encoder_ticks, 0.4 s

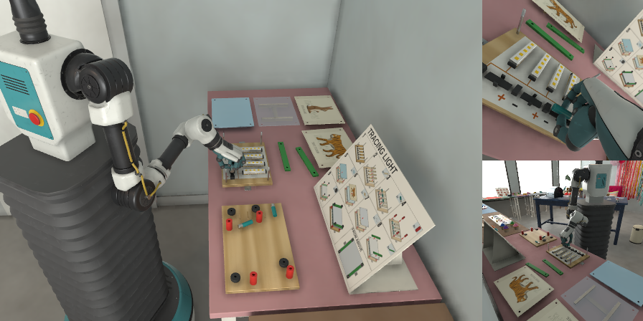R joints -10 6 112 -27 -84 62, 340 -349 27, -1 0 -100, 48 -88 0, 3, tips 18 34 106, 19 58 107, 6 45 63, -10 42 56, -22 41 51. Torso joints 448. Base. Camera -586 -843 906, 70 35 -62, 45 -89 1
1929,2122,3317,1745,1092,2751,3,18,34,106,19,58,107,6,45,63,-10,42,56,-22,41,51,448,0,0,2048

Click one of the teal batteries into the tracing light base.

1929,2118,3291,1736,1108,2764,0,18,37,104,20,53,105,6,45,63,-10,42,57,-21,42,51,448,0,0,2048
